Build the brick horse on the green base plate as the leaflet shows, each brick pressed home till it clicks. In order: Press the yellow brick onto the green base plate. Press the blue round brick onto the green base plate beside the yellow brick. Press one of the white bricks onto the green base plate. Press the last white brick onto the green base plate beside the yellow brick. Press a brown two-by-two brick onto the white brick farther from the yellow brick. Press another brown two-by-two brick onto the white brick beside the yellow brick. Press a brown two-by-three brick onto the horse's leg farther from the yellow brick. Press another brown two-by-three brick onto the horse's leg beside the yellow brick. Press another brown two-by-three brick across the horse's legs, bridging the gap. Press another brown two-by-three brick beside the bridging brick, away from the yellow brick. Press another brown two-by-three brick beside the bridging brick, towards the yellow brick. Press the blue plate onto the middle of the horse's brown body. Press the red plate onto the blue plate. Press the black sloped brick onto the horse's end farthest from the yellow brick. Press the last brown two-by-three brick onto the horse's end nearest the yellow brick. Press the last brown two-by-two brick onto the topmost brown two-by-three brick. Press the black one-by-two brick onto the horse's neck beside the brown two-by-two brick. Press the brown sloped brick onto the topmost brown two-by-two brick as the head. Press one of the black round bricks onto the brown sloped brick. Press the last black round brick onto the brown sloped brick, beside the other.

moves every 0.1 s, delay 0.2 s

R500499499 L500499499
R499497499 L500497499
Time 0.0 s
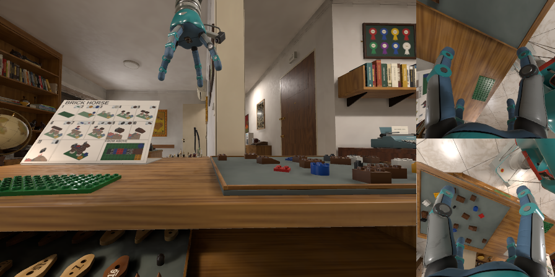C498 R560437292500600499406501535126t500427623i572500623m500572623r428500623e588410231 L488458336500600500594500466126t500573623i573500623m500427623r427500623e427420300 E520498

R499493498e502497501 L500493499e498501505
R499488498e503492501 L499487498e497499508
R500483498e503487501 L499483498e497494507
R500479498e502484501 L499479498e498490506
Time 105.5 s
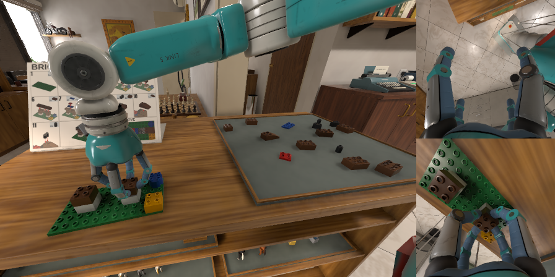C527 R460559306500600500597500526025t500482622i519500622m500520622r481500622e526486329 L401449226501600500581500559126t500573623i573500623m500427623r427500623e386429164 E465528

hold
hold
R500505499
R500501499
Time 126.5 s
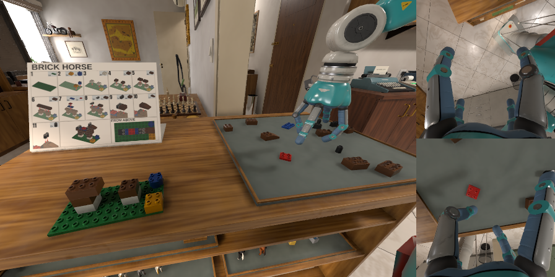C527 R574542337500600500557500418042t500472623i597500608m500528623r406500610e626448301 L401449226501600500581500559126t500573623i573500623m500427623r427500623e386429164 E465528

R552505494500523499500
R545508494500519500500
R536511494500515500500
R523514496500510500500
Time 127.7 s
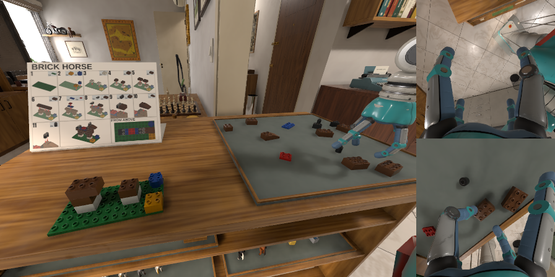C527 R606551334500600500511500401042t500472623i597500608m500528623r405500610e629443291 L401449226501600500581500559126t500573623i573500623m500427623r427500623e386429164 E465528

R501510500
R501519501
R501521501
R500517500
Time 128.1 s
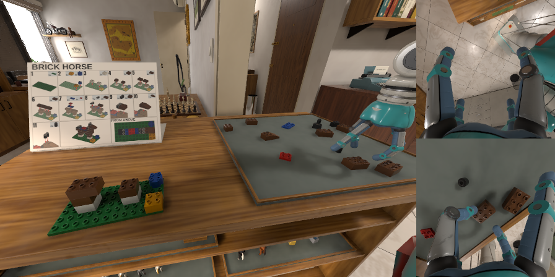C527 R606555334500600500511500401042t500472623i597500608m500528623r405500610e628445294 L401449226501600500581500559126t500573623i573500623m500427623r427500623e386429164 E465528

R500511499
R500506500
R500503500
hold
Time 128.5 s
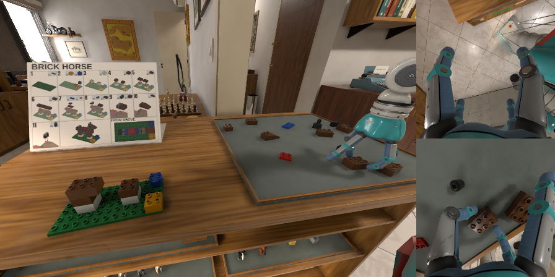C527 R605561334500600500511500401042t500472623i597500608m500528623r405500610e627448298 L401449226501600500581500559126t500573623i573500623m500427623r427500623e386429164 E465528

hold
hold
Rt500506500m500494500r498500498
hold
Rt500506500
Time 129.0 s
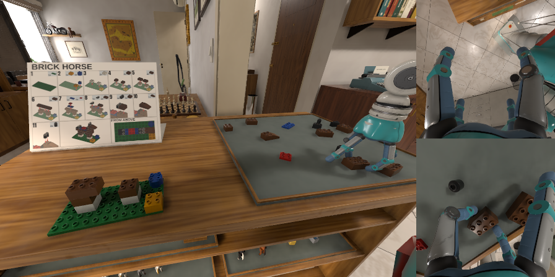C527 R606562334500600500511500401041t500473623i597500608m500527623r406500610e627448298 L401449226501600500581500559126t500573623i573500623m500427623r427500623e386429164 E465528

Rt500506500m500494500
Rt500506500m500494500
Rt500502499m500498499
Rt500512494i498500502m500482491r499500499
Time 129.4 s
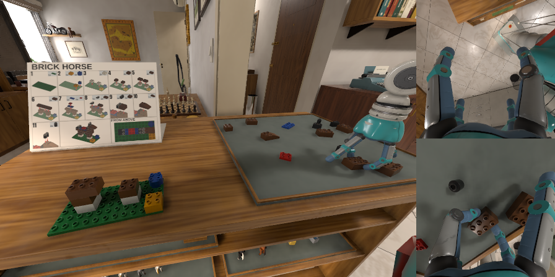C527 R605562334500600500511500401029t500480624i597500608m500522624r406500610e627448298 L401449226501600500581500559126t500573623i573500623m500427623r427500623e386429164 E465528

Rt500523485i496500504m500467477r502500501
Rt500530478i495500504m500459466r504500503
Rt500529479i494500505m500460467r505500504
R500497500t500528480i495500504m500460468r504500503
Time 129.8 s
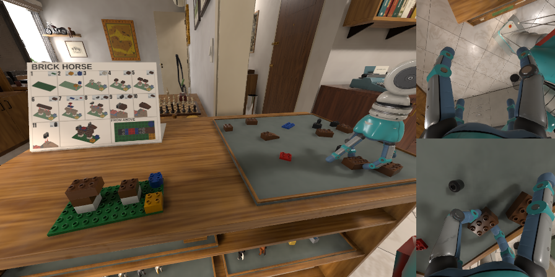C527 R605562334500600500511500401025t500482622i594500611m500520623r410500613e627448298 L401449226501600500581500559126t500573623i573500623m500427623r427500623e386429164 E465528

R500495500i495500504r502500502
R500488500t500527481i495500504r502500501
R500480499i495500504
R494472500
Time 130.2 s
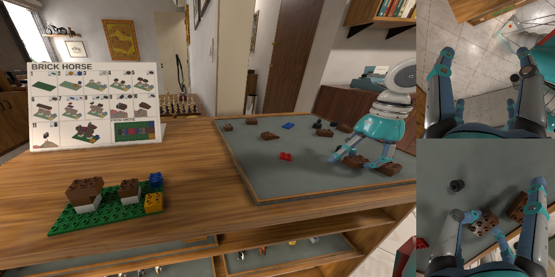C527 R605560334500600500511500401025t500482622i588500615m500520623r415500617e627447297 L401449226501600500581500559126t500573623i573500623m500427623r427500623e386428164 E465528

R484468500i498500501r503500502
R471470500r505500503
R457478500499499500500
R449487500499498500500i497500502r502500501
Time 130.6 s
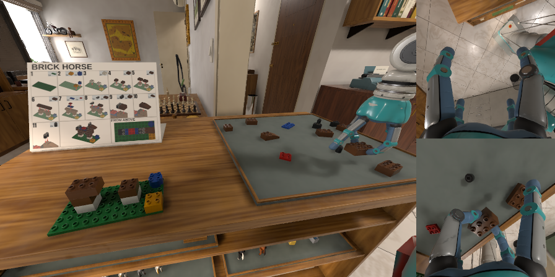C527 R599547334500600501511501401025t500482622i584500618m500520623r417500619e628443292 L401449226501600500581500559126t500573623i573500623m500427623r427500623e386429164 E465528

R447494500
R447496498500499501500i496500502r501500500
R446496497500498501500i499500500
R446496496r502500501
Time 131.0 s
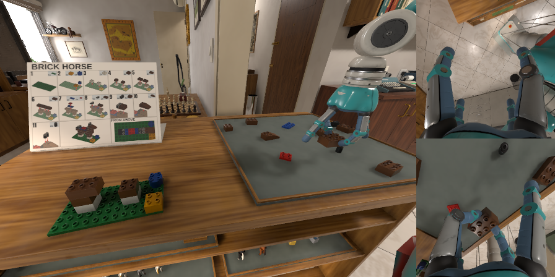C527 R576544334500600500513500401025t500482622i582500620m500520623r420500620e625448301 L401449226501600500581500559126t500573623i573500623m500427623r427500623e386428164 E465528

R447496495500499500500i498500501m500460467r503500501
R447495494500498500500i496500502e473519536
R447494492
R447493492500498501500r502500501
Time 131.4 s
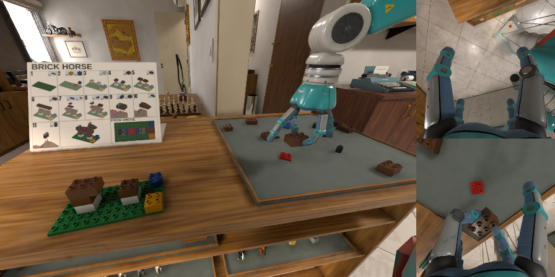C527 R553543332500600500516500401025t500482622i580500620m500520622r423500621e616457316 L401449226501600500581500559126t500573623i573500623m500427623r427500623e386428164 E465528

R448494491
R448494490500498500500
R448493489500498500500i498500501
R448493487500498500500e449509522
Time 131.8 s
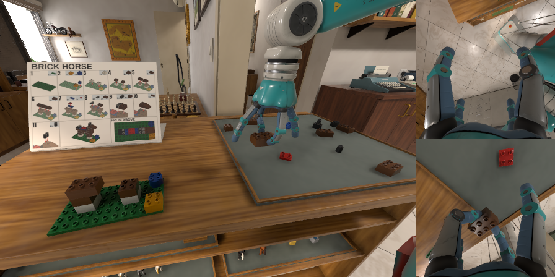C527 R533540329500600500518500402025t500482622i577500621m500520622r424500622e604462327 L401449226501600500581500559126t500573623i573500623m500427623r427500623e386428164 E465528

R448493487e447508518 Le500500500
R449493486500498500500e446509514
R449494486500498501500e447507510
R450496484
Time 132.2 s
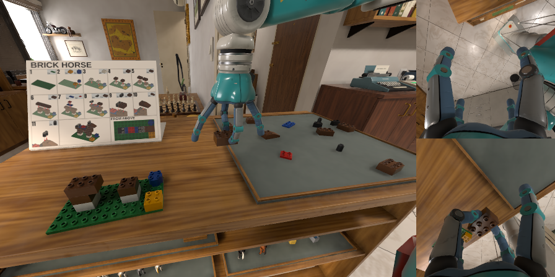C527 R507537323500600500521500402025t500482622i576500622m500520622r425500622e576468338 L401448226501600500581500559126t500573623i573500623m500427623r427500623e386428164 E465528

R449495484500499501500
R449497482500498500500
R449499482500498500500
R451502482
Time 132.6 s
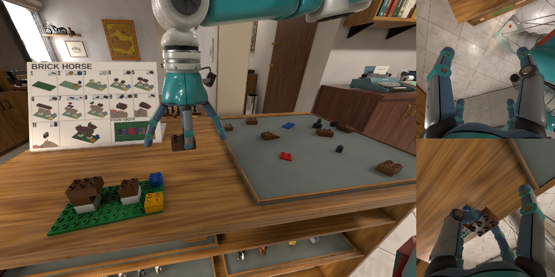C527 R485537316500600500523500403025t500482622i576500622m500520622r425500622e553471339 L401449226501600500581500559126t500573623i573500623m500427623r427500623e386428164 E465528

R454505482500499501500
R462510484
R472516488
R483518493
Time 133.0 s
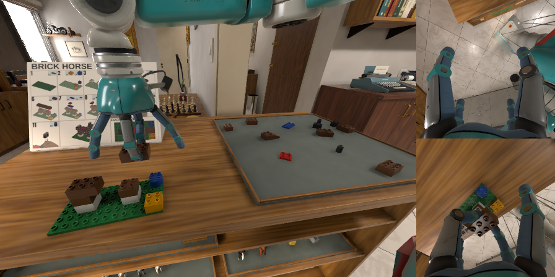C527 R465539308500600500525500403025t500482622i576500622m500520622r425500622e533475333 L401449226501600500581500559126t500573623i573500623m500427623r427500623e386428164 E465528

R493516497
R499511499
R501506499
hold
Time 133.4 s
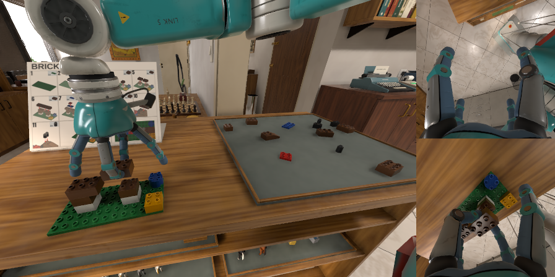C527 R461547307500600500525500403025t500482622i576500622m500520622r425500622e528479331 L401449226501600500581500559126t500573623i573500623m500427623r427500623e386428164 E465528

R500500499
hold
R501499500
hold
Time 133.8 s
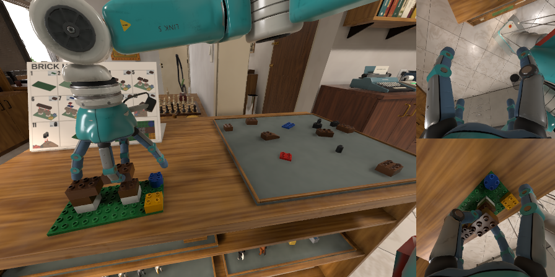C527 R461548306500600500525500403025t500482622i576500622m500520622r425500622e528480331 L401449226501600500581500559126t500573623i573500623m500427623r427500623e386428164 E465528

hold
hold
Rt500527482i512500493r487500493
Ri515500491r483500490
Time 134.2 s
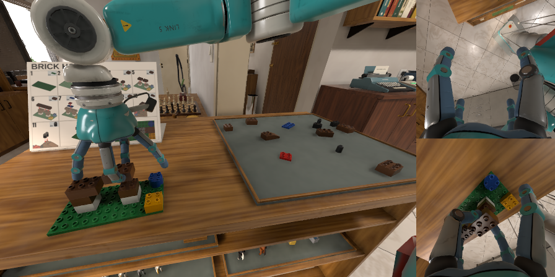C527 R461548307500600500525500403025t500482622i576500622m500520622r425500622e528480331 L401449226501600500581500559126t500573623i573500623m500427623r427500623e386428164 E465528

Ri515500490r484500490
Ri513500490r488500491
Ri510500491r491500492
hold
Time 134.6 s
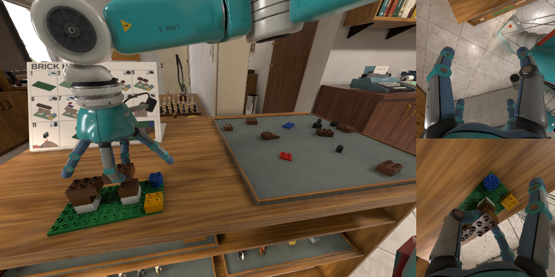C527 R461548307500600500525500403025t500482622i589500614m500520622r409500613e528480331 L401449226501600500581500559126t500573623i573500623m500427623r427500623e386428164 E465528

hold
hold
hold
R500503500499499500500
R500508500
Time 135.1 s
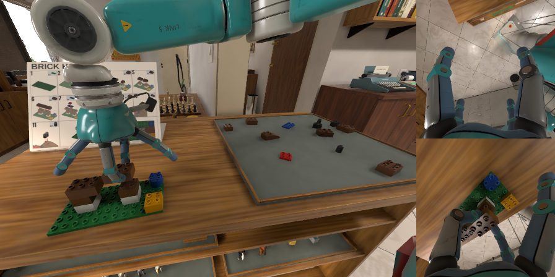C527 R461548307500600500525500403025t500482622i596500608m500520622r402500607e528480331 L401449226501600500581500559126t500573623i573500623m500427623r427500623e386428164 E465528

R501509499
R501508499
R500505500
R500502500
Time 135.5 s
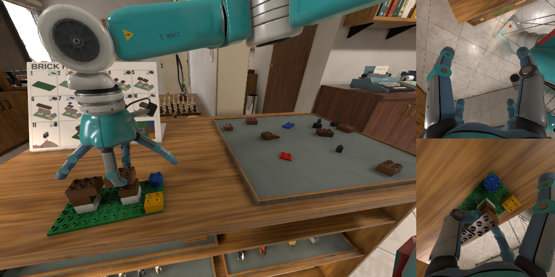C527 R461551307500600499526499403025t500482622i596500608m500520622r402500606e528482331 L401449226501600500581500559126t500573623i573500623m500427623r427500623e386428164 E465528

R500500499
hold
hold
hold
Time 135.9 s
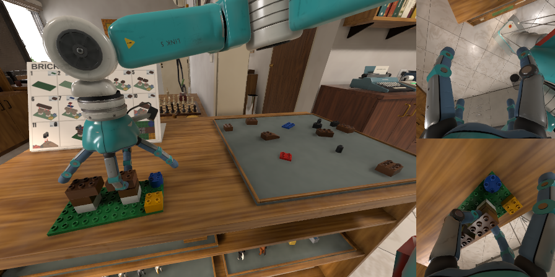C527 R461552307500600499526499403025t500482622i596500608m500520622r402500606e528483330 L401449226501600500581500559126t500573623i573500623m500427623r427500623e386428164 E465528

hold
R501501499
R501502499
R501506499
R501510499
R501511499
